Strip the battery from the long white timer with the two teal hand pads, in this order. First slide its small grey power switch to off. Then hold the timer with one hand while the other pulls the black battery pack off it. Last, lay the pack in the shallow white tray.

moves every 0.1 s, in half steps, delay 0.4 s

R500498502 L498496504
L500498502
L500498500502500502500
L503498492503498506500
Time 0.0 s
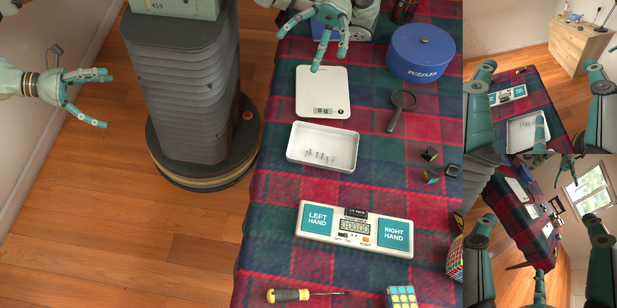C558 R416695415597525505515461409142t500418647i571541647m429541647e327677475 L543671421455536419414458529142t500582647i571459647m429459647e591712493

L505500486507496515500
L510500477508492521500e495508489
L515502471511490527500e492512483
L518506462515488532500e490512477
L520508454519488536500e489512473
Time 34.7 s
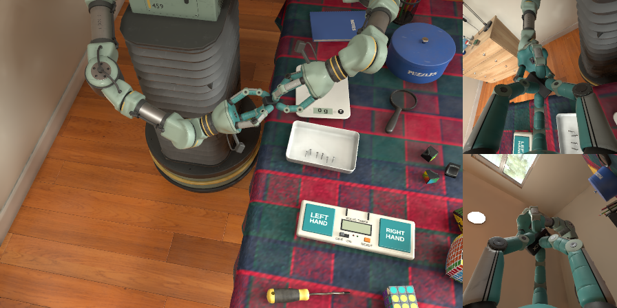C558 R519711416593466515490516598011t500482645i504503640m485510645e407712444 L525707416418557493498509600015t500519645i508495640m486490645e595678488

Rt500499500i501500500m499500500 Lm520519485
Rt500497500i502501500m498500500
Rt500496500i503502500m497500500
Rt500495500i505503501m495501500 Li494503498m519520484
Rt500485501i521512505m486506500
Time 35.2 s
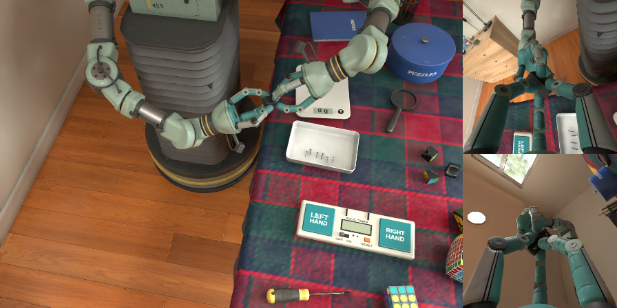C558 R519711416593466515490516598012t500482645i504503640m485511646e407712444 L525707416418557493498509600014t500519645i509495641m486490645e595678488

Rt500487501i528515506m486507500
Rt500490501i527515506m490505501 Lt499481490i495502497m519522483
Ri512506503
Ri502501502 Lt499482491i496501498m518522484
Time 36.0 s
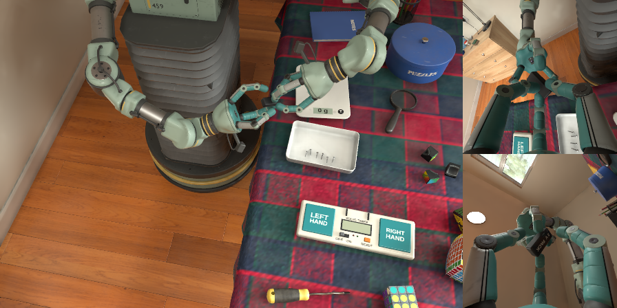C558 R519710416593466515490516598057t500465646i534520646m469518647e407712444 L525708417418557494498509600013t500519645i507496641m486491645e595679488

Lt499485493i501499501
R494498501
R480502500
R462510498 L502494502
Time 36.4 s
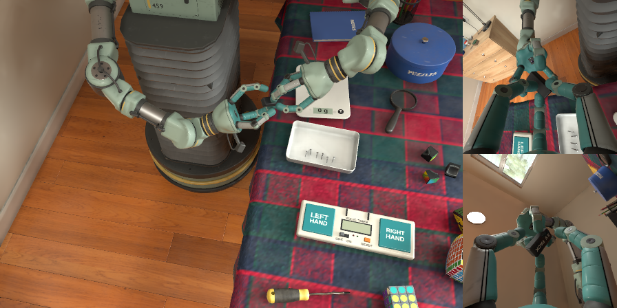C558 R519710416593466515490516598056t500465646i532518647m469518647e407712444 L525708417418557494498509600017t500519646i511493644m485491645e595679488

R436520494 L514486503
R421526490 L530476505500498498500
R423524491 L554472505501490494500
R438518494 L568474506503482490500
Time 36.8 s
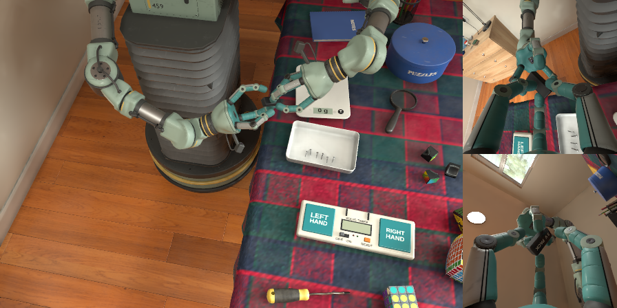C558 R518711416593466515490516598055t500465646i532518647m469518647e406712444 L525708417418557494498509600017t500519646i512493645m485491645e595679488

R464508499 L566488504503474488500t499485492i500501499
L554504503503472488500
R494498503 L542516500503468486500e494426538
L538522500506464482500e481388532
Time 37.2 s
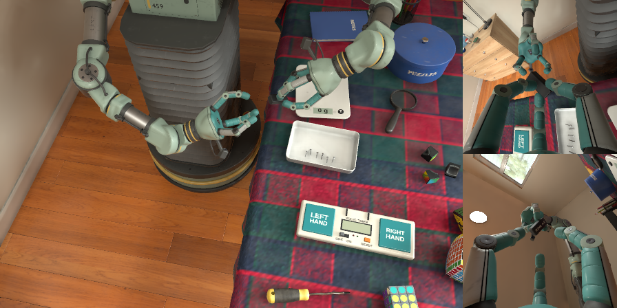C558 R506715414593466515490516598055t500465646i532518647m469518647e397713444 L531705417419558491495508600017t500519646i512493645m485491645e595677489

L538526498506460480500e465356525
L540528498506458478500t499483491i498502499m516518487e455358512
L543530496506456478500t499481490i495503498m518520485e448370499
L545530496506456478500t499480489i493505497m520521483e445386489
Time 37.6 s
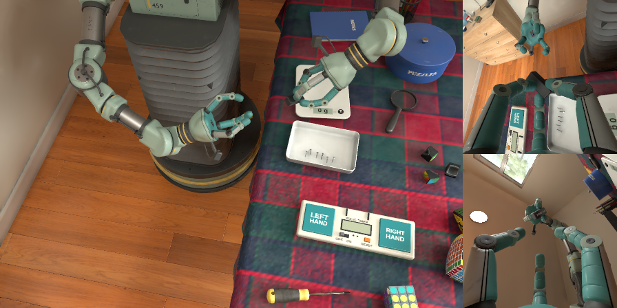C558 R503716413593466515490516598055t500465646i532518647m469518647e394714445 L540706416426564480480507598017t500519645i512493644m486491645e595668497

R500498502 L545530496506456480500t499481490i495504498m519521484e440398476
L544530498506456480500t499484492i499501500m515520487e439410468
L544532498506456478500t499487494i504498502m512517490e439422460
L544532498506456478500t499486494e442436452
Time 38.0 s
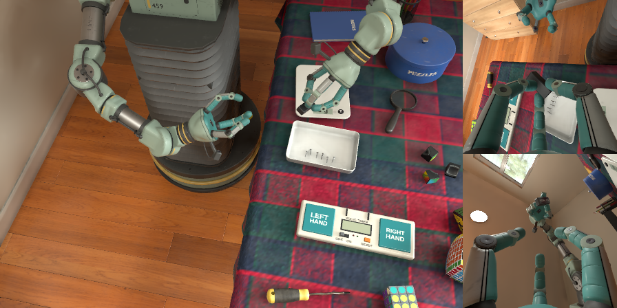C558 R503716413593466515490516598055t500465646i532518647m469518647e394714445 L548711415441573467458507590016t500519645i511494644m486491645e589645501

L545536496506456478500t499485493i503498502m514518489e447450447
L545542496506456480500t499484492i501499501m515518488e452464439
L545550494506456480500t499484492m514517488e460480434
L547560494506456478500t499484493
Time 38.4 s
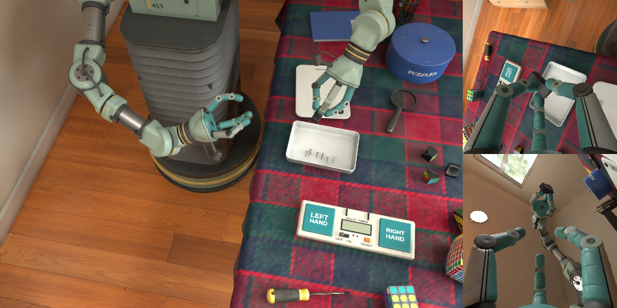C558 R503716413593466515490516598055t500465646i532518647m469518647e394714445 L556717414459580457437510577016t500519645i510495643m486491645e579628497

L545572496506458480500t499484492m515518488
L543588496504464482500t499482491i497502498m516519486
L536594497504470484500t499480490i494503497m519521485
L528586501503478488500t499479489i493504496m520521483e536570459
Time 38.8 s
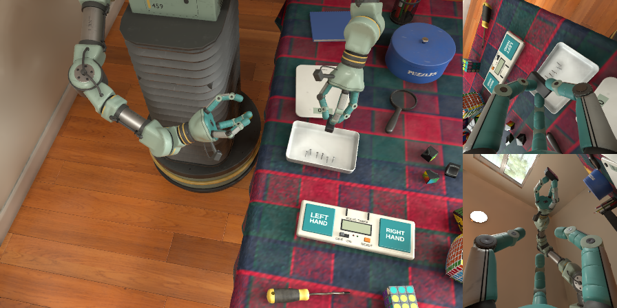C558 R503716413593466515490516598055t500465646i532518647m469518647e394714445 L564725413480586452421515560017t500519646i512493645m486491645e571621488

L518562502503486492500t499481490i495503497m519521484
L508532503t499482491i498502499m517521485
Lt499487494i504498502m512517490
L500498502t499487493
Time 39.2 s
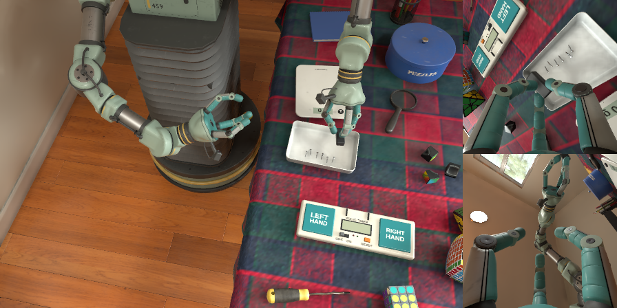C558 R503716413593466515490516598055t500465646i532518647m469518647e394714445 L572740412499588453413522543016t500519646i510494644m486491645e571626478

Lt499485492m514518488
Lt499484492i502499501
hold
hold
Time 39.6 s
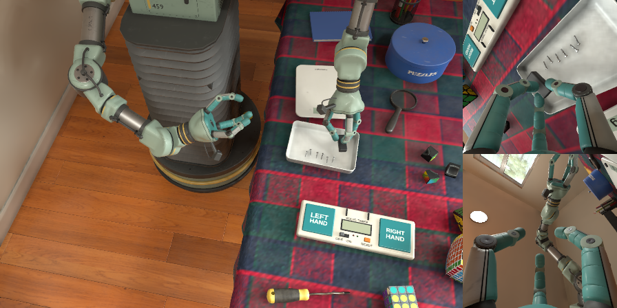C558 R503716413593466515490516598055t500465646i532518647m469518647e394714445 L574746412503589454411524540015t500519646i510495643m486491645e575633475

L500508502496500500500
L500522502
L500538502492502501500e548562519
L502544500492502501500e552574521
L500542500e548572521
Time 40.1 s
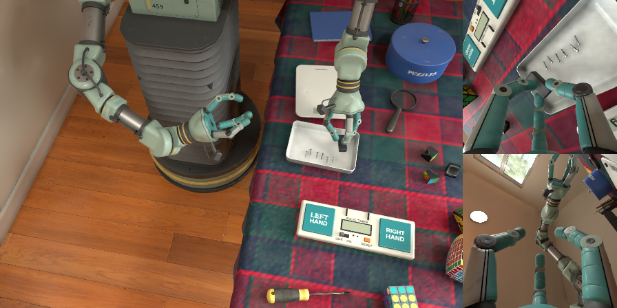C558 R503716413593466515490516598055t500465646i532518647m469518647e394714445 L574746412503589454411523540017t500519646i512493644m486491645e575633475

L500534502496500500500e535558513
L498524502e522544506
L498518502e516534504
L498510502
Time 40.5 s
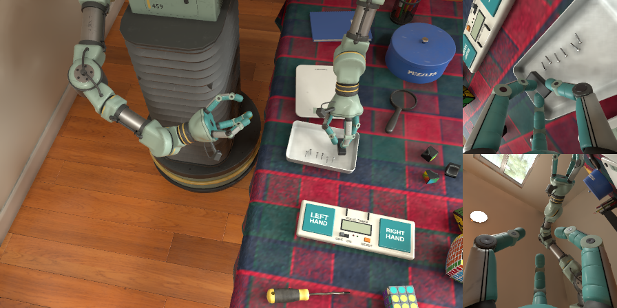C558 R503716413593466515490516598055t500465646i532518647m469518647e394714445 L574752411502587451411524540017t500519646i512493644m486491645e581641478

hold
Lt499484492i499501500m515518488
Lt499482491i496502499m517520486
Lt499480490i494504498m519521484
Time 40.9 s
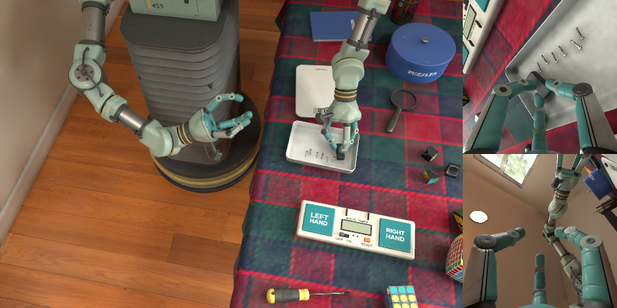C558 R503716413593466515490516598055t500465646i532518647m469518647e394714445 L574757411502586450411525539017t500519646i512493644m486491645e586649480

Lt499480489i493504497m520522483
Lt499489495i497502498m512510493
L500500504t500501500i501500500m501500500
Lt500502500i502499500m499499500
Lt500503500i503498500m497500500
Lt500504500i504498501m496499500
